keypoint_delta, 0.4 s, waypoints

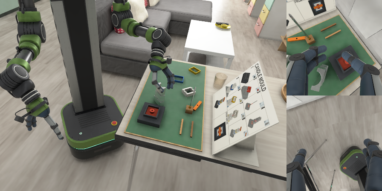R -351 658 529, 5 99 -12, -92 9 39, 126, tips 0 -75 146, 12 74 147, -12 74 147. L 139 595 761, 37 78 -51, -78 -4 -63, 34, tips 0 26 145, 12 -25 147, -12 -25 147. Base. Camera 1518, 4 65 76, 100 -6 0

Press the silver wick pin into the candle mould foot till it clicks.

R500500500500500500500500500 L532528557522433450534432449t500501500i500499500m500498500
